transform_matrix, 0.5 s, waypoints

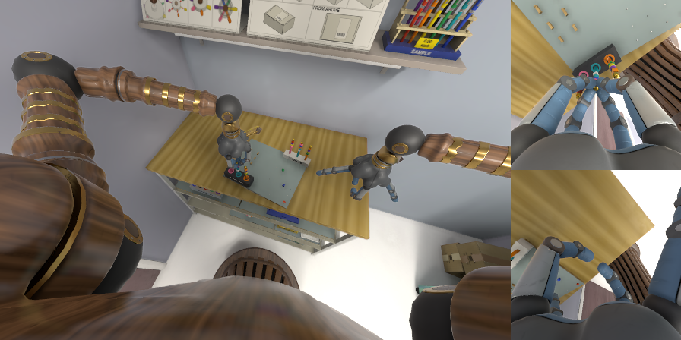R 494 -320 990, 0 0 -100, -98 22 0, 18, tips 0 -19 163, 146 0 157, 0 19 163, -146 0 158. L 519 180 999, 0 0 -100, -10 -99 0, 8, tips 0 14 178, 13 0 178, 0 -14 179, -14 1 179. Base. Camera 105 13 1619, 53 11 -84, 19 -98 0
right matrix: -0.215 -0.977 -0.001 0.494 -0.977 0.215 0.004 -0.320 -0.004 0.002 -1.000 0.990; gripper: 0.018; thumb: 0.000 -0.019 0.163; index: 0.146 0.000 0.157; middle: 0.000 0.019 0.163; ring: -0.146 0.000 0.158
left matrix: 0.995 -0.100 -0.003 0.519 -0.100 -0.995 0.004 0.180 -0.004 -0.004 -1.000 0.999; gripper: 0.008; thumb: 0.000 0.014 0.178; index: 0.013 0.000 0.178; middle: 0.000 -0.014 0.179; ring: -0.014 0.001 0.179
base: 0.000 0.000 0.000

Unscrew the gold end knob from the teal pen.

right matrix: -0.215 -0.977 -0.002 0.494 -0.977 0.215 0.003 -0.321 -0.002 0.002 -1.000 0.990; ring: -0.145 0.000 0.158
left matrix: 0.999 -0.051 -0.003 0.518 -0.051 -0.999 -0.002 0.179 -0.003 0.003 -1.000 0.999; gripper: 0.000; thumb: 0.000 0.012 0.178; index: 0.012 0.000 0.177; middle: 0.000 -0.010 0.177; ring: -0.012 0.001 0.177
